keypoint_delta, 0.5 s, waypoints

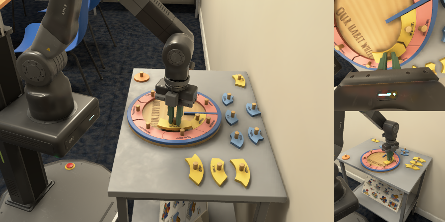R 36 631 830, 0 100 0, 93 0 -37, 12. Camera 681, 1 59 81, 100 -2 0

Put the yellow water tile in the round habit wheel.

R502511500503500497495500502
